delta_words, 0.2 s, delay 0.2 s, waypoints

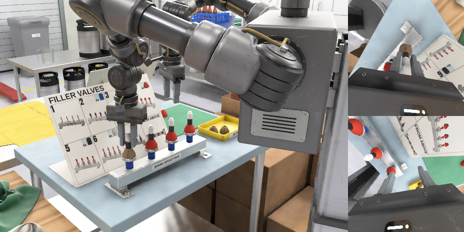R -9 405 1225, 0 100 0, -46 0 89, 62. L -139 470 985, 0 100 0, -96 0 29, 25. Base. Camera 615, 0 36 93, 100 0 0

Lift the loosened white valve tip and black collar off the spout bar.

R right 1 L right 1 down 2 cw 28
